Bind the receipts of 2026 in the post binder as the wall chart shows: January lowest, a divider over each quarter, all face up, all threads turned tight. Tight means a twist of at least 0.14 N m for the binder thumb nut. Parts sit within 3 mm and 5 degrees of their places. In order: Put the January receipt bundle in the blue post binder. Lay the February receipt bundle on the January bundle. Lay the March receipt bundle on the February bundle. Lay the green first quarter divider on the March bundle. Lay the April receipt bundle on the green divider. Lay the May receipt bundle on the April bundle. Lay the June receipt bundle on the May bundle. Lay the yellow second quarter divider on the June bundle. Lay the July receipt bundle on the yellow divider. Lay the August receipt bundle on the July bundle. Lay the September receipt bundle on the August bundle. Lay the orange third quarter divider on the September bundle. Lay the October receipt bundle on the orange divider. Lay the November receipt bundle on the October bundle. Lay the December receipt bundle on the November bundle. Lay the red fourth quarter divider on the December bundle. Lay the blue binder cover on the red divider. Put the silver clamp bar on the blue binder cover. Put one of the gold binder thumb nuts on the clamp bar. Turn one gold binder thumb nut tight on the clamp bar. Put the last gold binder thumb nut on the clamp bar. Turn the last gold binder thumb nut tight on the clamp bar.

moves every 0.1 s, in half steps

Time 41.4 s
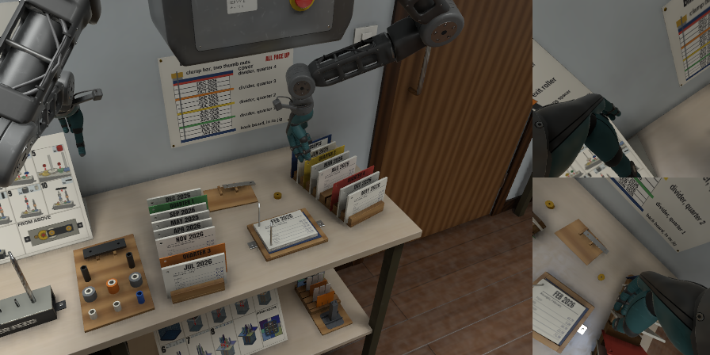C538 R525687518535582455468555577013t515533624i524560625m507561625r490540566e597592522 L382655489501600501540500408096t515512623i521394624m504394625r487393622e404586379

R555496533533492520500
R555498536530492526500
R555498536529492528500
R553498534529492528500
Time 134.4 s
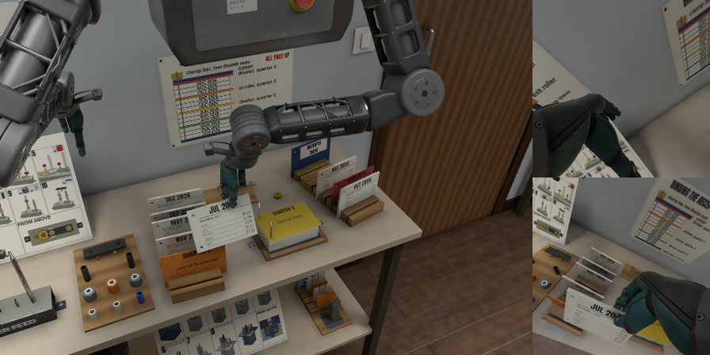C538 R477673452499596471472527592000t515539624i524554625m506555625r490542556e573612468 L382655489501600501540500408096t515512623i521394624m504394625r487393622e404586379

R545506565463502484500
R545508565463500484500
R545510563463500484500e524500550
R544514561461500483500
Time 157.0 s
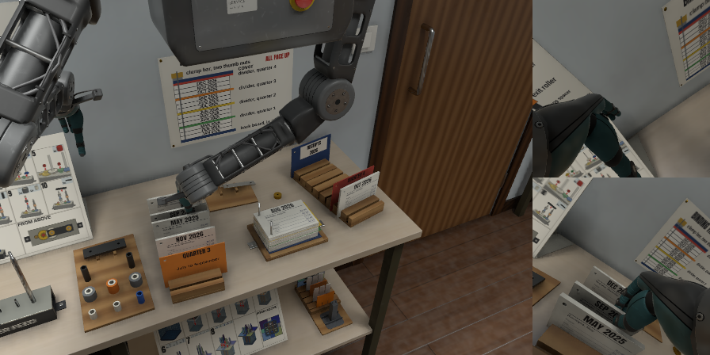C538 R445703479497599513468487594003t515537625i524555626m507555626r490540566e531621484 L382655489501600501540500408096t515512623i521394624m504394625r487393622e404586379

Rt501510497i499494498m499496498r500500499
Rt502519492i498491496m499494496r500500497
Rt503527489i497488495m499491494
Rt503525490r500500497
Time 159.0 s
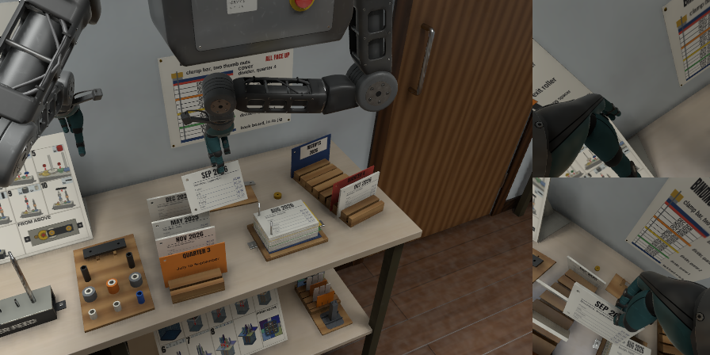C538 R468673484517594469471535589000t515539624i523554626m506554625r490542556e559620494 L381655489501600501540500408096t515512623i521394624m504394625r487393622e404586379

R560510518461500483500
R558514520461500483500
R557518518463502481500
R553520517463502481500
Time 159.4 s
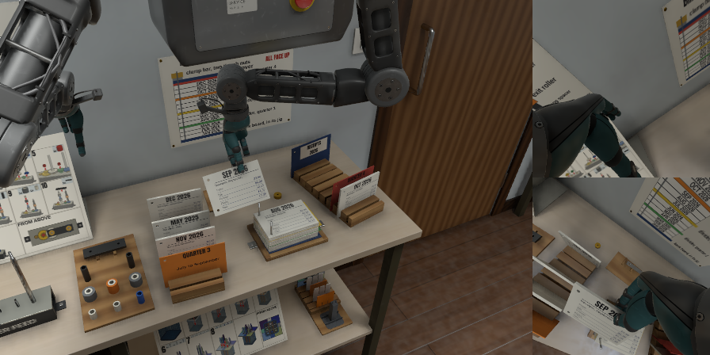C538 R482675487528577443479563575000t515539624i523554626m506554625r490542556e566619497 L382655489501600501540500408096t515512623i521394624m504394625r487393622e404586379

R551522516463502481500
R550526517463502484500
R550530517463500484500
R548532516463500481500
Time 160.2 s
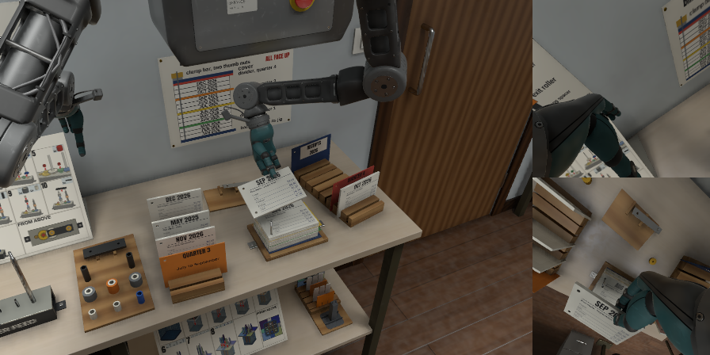C538 R502685492540529413501595532000t515539624i523554626m506554625r490542556e566618502 L382655489501600501540500408096t515512623i521394624m504394625r487393622e404586379

R543540513466500484500
R537548510471500487500
R528550508480502489500
R516534504489500495500
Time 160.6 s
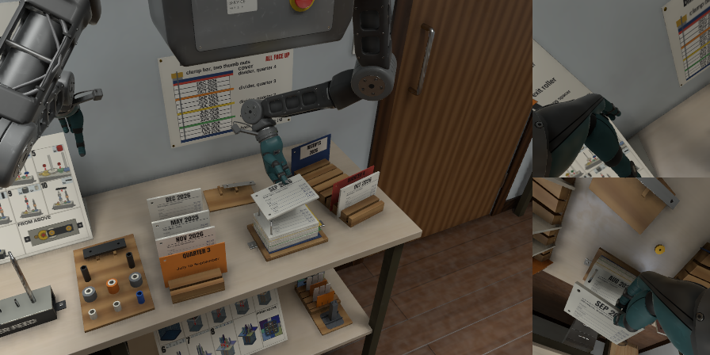C538 R509692494541508409509599513000t515539624i523554626m506554625r490542556e560619505 L382655489501600501540500408096t515512623i521394624m504394625r487393622e404586379

hold
R500502500
hold
hold
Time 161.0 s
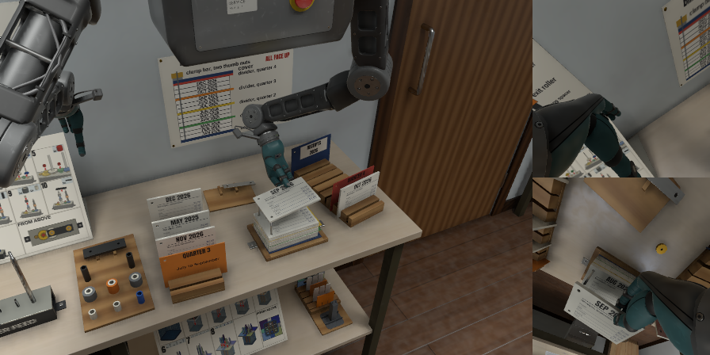C538 R511695494541504409511599510000t515539624i523554626m506554625r490542556e559619506 L382655489501600501540500408096t515512623i521394624m504394625r487393622e404586379

R501502499504504498500
R503504497507506496500
R503504497
R501504499
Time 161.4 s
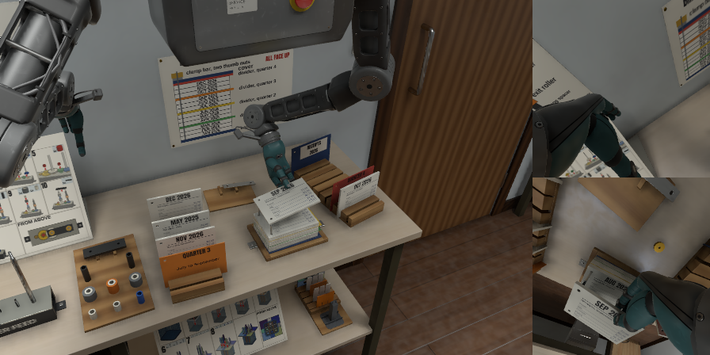C538 R511696493539507408513598513000t515539624i523554626m506554625r490542556e560619505 L382655489501600501540500408096t515512623i521394624m504394625r487393622e404586379

R500508500
R500512500
R499516501
R499518501t502523490m499491495r500501499
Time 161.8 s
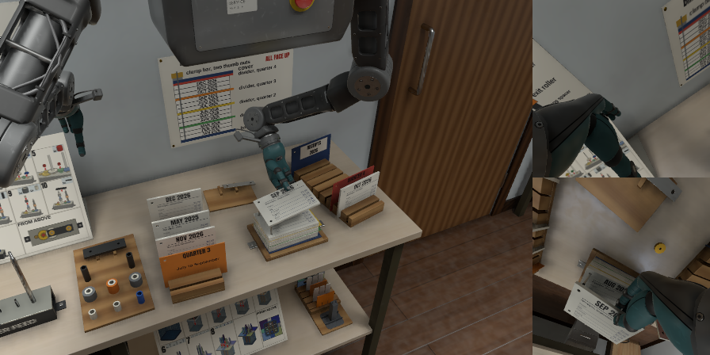C538 R511697493539507408513598513000t515539624i523554626m506554625r490542556e559619505 L382655489501600501540500408096t515512623i521394624m504394625r487393622e404586379

hold
R500504500
hold
hold
R499510501
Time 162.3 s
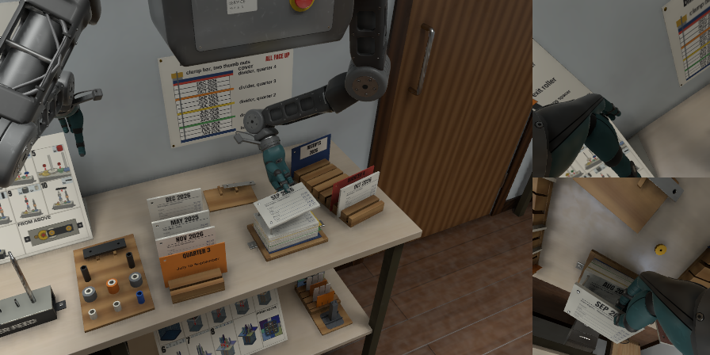C538 R511700494539507408513598513000t514539624i523554626m506554625r490543555e558620505 L382655489501600501540500408096t515512623i521394624m504394625r487393622e404586379

R500520500t502517494i499490496m500493497
R500522500t501506498i500497499m500498499
R500514500t500499500i500501500m500501500
R499506501t500497500i500504500m500503500
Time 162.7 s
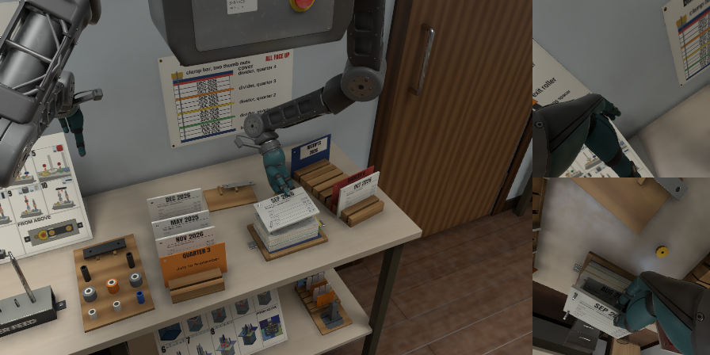C538 R511703494539506408513598512003t514537625i524554626m506555625r490543555e555620506 L382655489501600501540500408096t515512623i521394624m504394625r487393622e404586379

R497500503t500496500i500505500m500505500
R496498507t501495500i500508500m500506500r500498505
R493498513t501497500i500505500r500497506
R491498521i500502500m500503500r500497507
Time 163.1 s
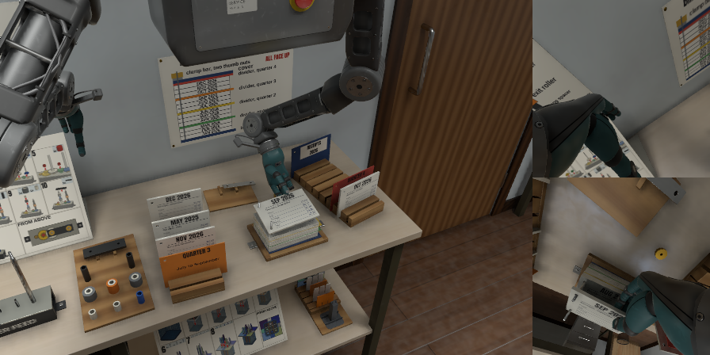C538 R510703495539507408513598513015t515532625i523562626m506562625r490541559e554620507 L382655489501600501540500408096t515512623i521394624m504394625r487393622e404586379

R488494530r500499506
R485484536i500499499
R485476533i500499499r500501503
R491480521m500497500
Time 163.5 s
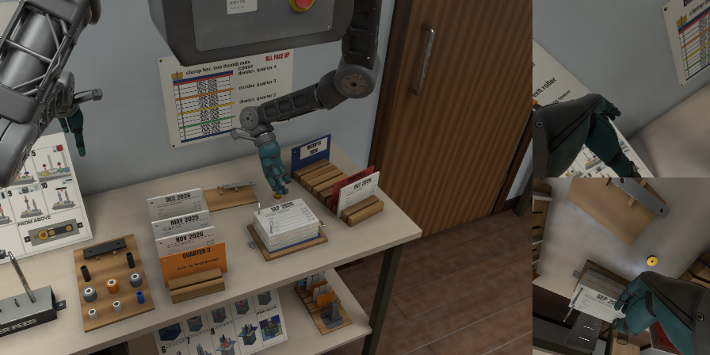C538 R507700501539507408513598512015t515532625i523561625m506564625r490540565e552620510 L382655489501600501540500408096t515512623i521394624m504394625r487393622e404586379

Rt500501500r500500501
hold
hold
hold
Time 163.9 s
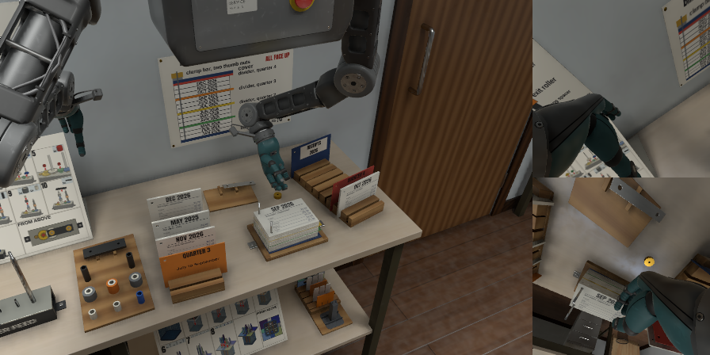C538 R507699502539507408513598513013t515533625i523561625m506561625r490540566e552620510 L382655489501600501540500408096t515512623i521394624m504394625r487393622e404586379

R499482501514500508500t500503499m500498499
R497464503530500515500t501508498i500498500m500496499r500500498e572488488
R500454503537500519500t500503499i500499500m500499499r499500500
R499456501536500520500t500505498i500498499m500498499r500500499
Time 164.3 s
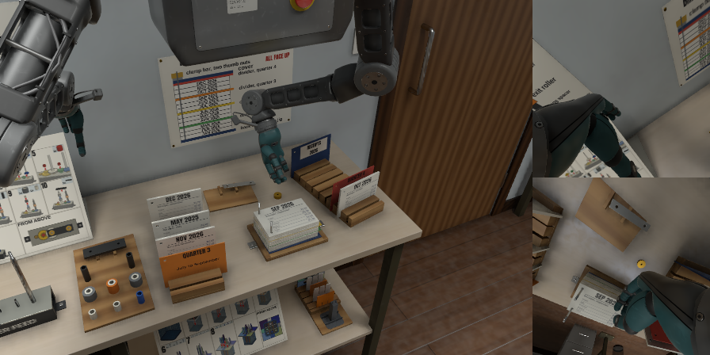C538 R507693503537529412503595532006t516538623i523559625m506558624r490540565e563618508 L382655489501600501540500408096t515512623i521394624m504394625r487393622e404585379

R491460492536500520500t499496501i500499500m500501501r500500501
R487464482536500518500
R475470468536498515500
R466476454538496509500
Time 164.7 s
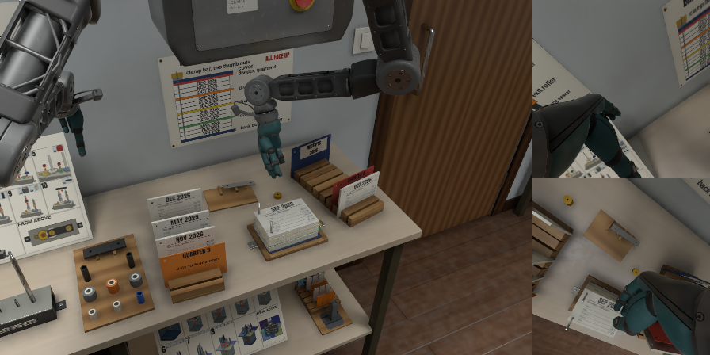C538 R503687500533555423492583556009t515535624i523559625m506559625r490540566e574615504 L382655489501600501540500408096t515512623i521394624m504394625r487393622e404586379

R456486436540496505500
R449490426540496505500
R444494419540496505500
R444494419541494506500
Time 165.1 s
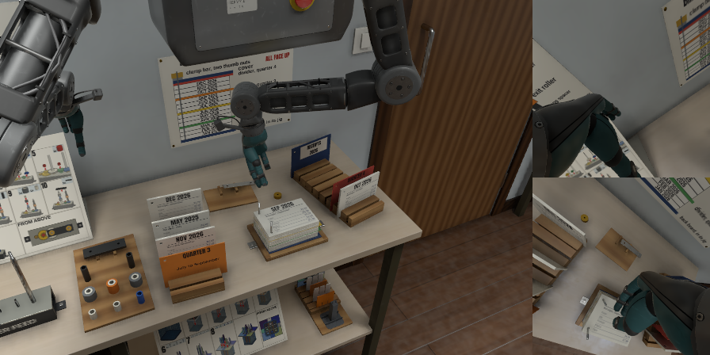C538 R493686486534575443488563576009t515535624i523559625m506559626r490540566e571617495 L382655489501600500540500408096t515512623i521394624m504394625r487393622e404586379

R446496418540496508500
R446498421538496512500e457512456
R447498422534498519500e467508460
R449498423530496526500e477504464
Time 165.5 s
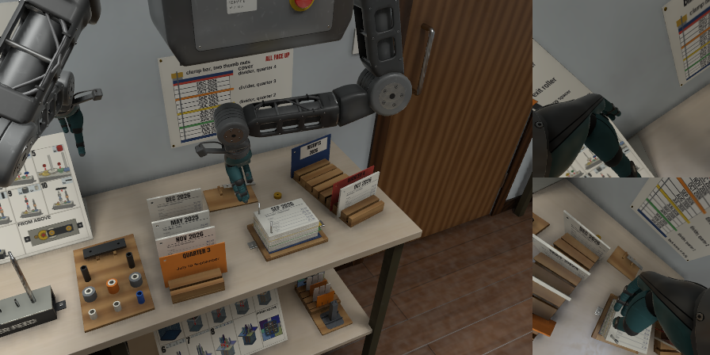C538 R481686470526590466481540590009t515535624i523559625m506559626r490540566e563619486 L381655489501600500540500408096t515512623i521394624m504394625r487393622e404586379

R452500423526496531500e481500462
R454500423528496532500e478500462
R453502425528498532500e474500461
R453504425528498532500e465500461
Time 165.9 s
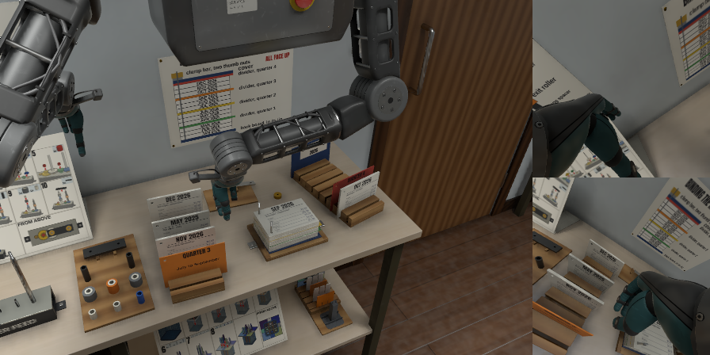C538 R472687457509598482473519594009t515535624i523559625m506559626r490540566e558619478 L382655489501600500540500408096t515512623i521394624m504394625r487393622e404586379

R456514430526496528500
R460526437527496523500
R463538446529498519500
R469540454527500518500
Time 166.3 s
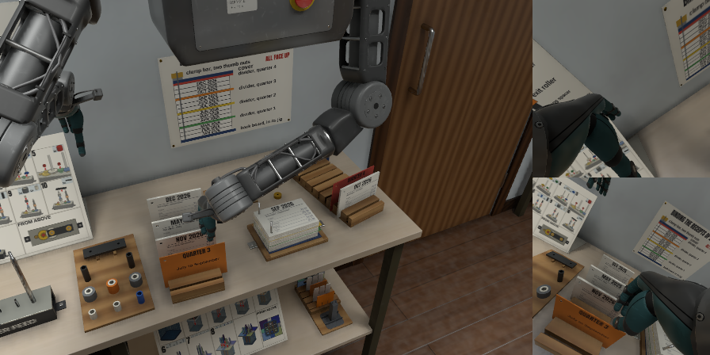C538 R463692445492600502469495595009t515535624i523559625m506559626r490540566e548619469 L382655489501600500540500408096t515512623i521394624m504394625r487393622e404586379

R481528471517500511500
Re485494481
hold
hold
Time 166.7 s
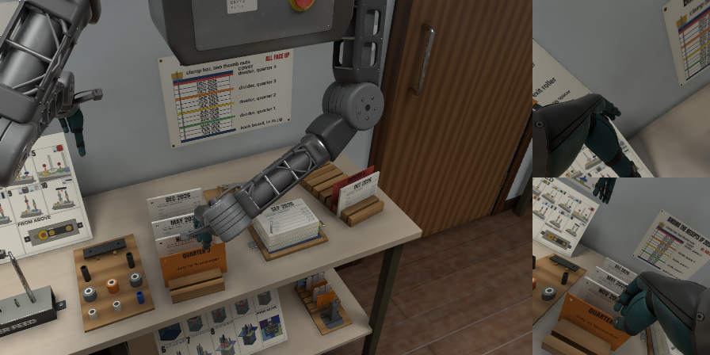C538 R461695442487599510469486594009t515535624i523559625m506559626r490540566e542617464 L382655489501600501540500408096t515512623i521394624m504394625r487393622e404586379

hold
R499508501
R499518501e496496490
R499526501501500499500e494494483
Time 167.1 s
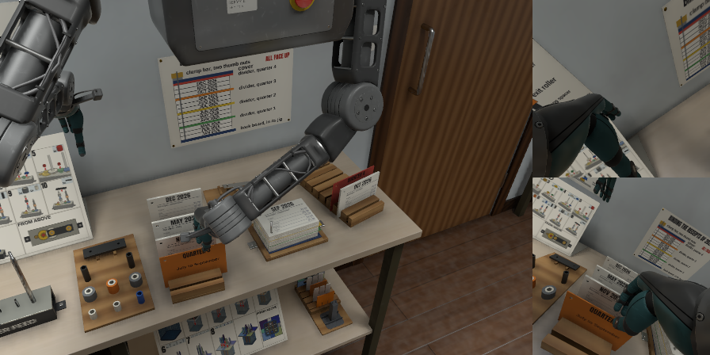C538 R460698442487599510469487594009t515535624i523559625m506559626r490540566e542617464 L381655489501600501540500408096t515512623i521394624m504394625r487393622e404586379

R500530500e491494483
R500526500e488498492
R500520500e489498497
R501512499
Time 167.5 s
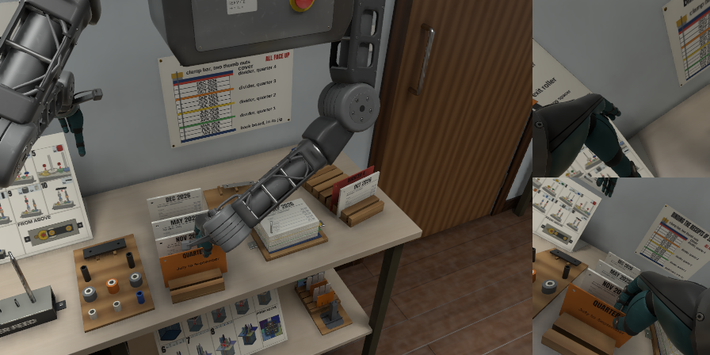C538 R461702442488599511469486594009t515535624i523559625m506559626r490540566e540616461 L382655489501600501540500408096t515512623i521394624m504394625r487393622e404586379

R501508499
R500504500
hold
hold
Rt500505500i500496500m500495500
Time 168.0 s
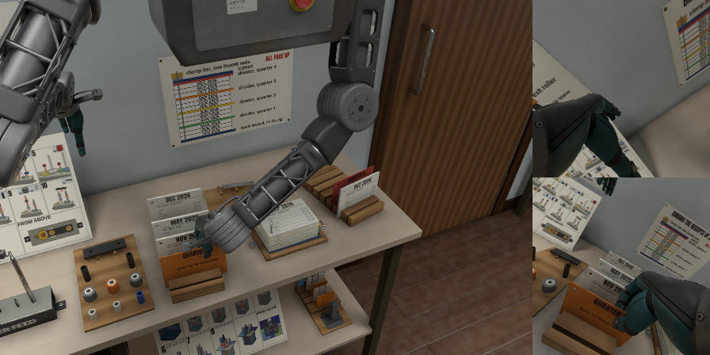C538 R461703442488599510469486594009t515535624i523558625m506559626r490540566e539616461 L382655489501600501540500408096t515512623i521394624m504394625r487393622e404586379

hold
Rt500505500i500495500m500494500
Rt500505500i500495500m500495500
Rt501500500m500498499
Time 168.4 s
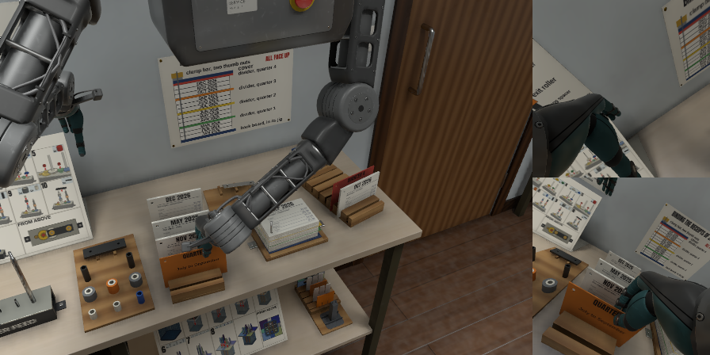C538 R461703442488599510469486594000t515539625i524553626m506553626r490540566e539616461 L382655489501600501540500408096t515512623i521394624m504394625r487393622e404586379

Rt501509497i499497499m500496498r500500499
Rt502517492i498494496m499493495r500500497
Rt503524489i498492495m499490494
Rt503521490r500500497
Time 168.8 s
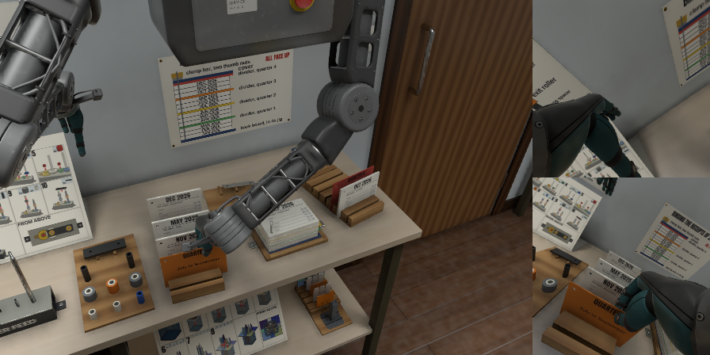C538 R461703442488599510469486594000t515542623i524553625m506553625r490540563e539616461 L382655489501600501540500408096t515512623i521394624m504394625r487393622e404586379

R500496500t503520491i498490496r500500497
R500478497m500489495
R501456496r500500497
R501426496
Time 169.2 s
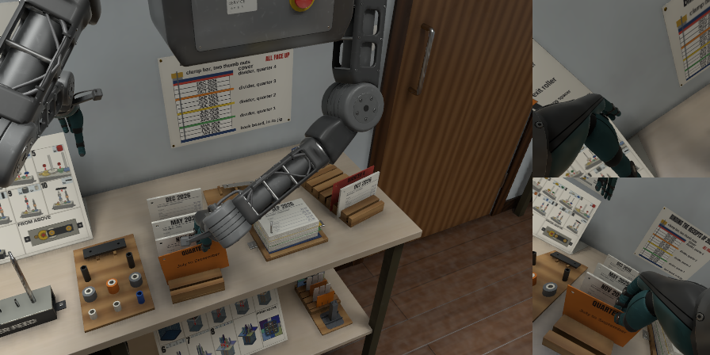C538 R461699442488599510469486594000t515542623i524553625m508553626r490540560e542616461 L381655489501600501540500408096t515512623i521394624m504394625r487393622e404586379

R501402499t502519492m498489494r500501497
R500388500
R504390504499500499500e538498503
R516420518489500495500r500501498
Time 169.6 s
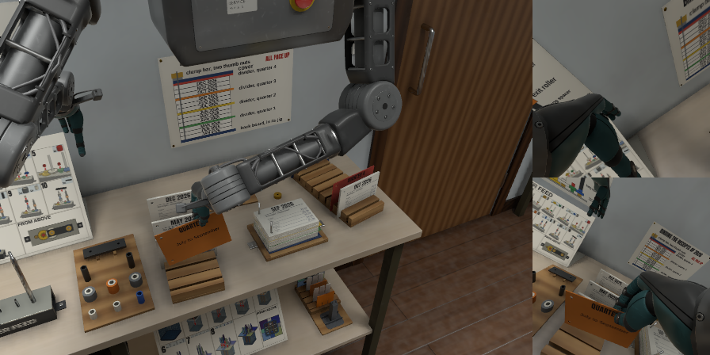C538 R461676442489599509469488594000t515542623i524553625m508553626r490541557e551616461 L382655489501600501540500408096t515512623i521394624m504394625r487393622e404586379

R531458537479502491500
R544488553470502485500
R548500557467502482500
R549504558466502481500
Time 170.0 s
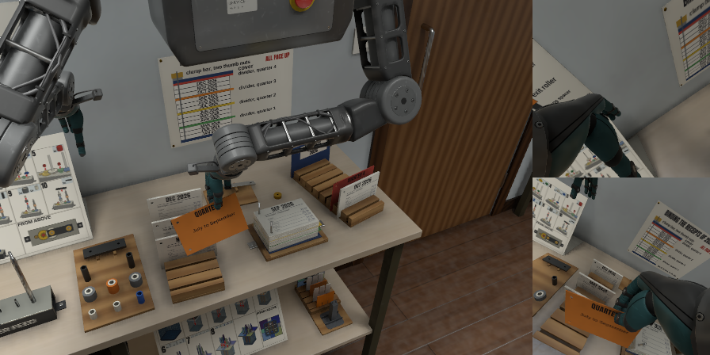C538 R470673451499599487470512595000t515542623i524553625m508553626r490542556e562616467 L382655489501600501540500408096t515512623i521394624m504394625r487393622e404586379

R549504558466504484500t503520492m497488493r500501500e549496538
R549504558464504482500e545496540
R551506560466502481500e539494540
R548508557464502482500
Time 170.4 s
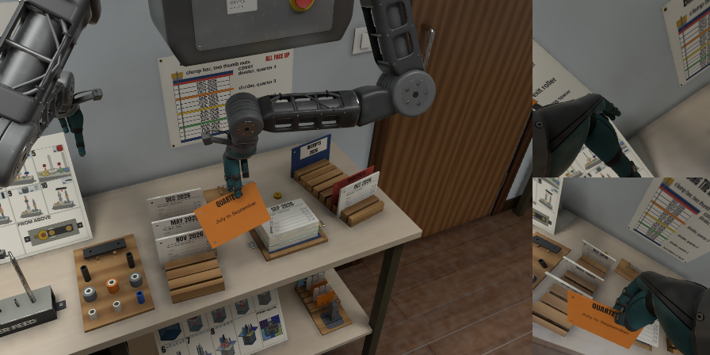C538 R481674462511592463475538589000t515542624i524553625m504553625r490543556e572615475 L381655489501600501540500408096t515512623i521394624m504394625r487393622e404586379

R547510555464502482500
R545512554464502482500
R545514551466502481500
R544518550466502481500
